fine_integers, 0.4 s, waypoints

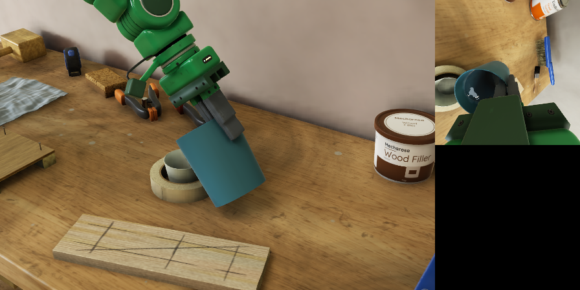R 627 418 140, 61 -9 -79, 73 -32 60, 8. Camera 851 -266 531, -29 82 -50, 95 32 -3
62680,41762,13999,21482,14914,6577,777

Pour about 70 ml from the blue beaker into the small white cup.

61867,42227,13666,20027,14150,7457,526
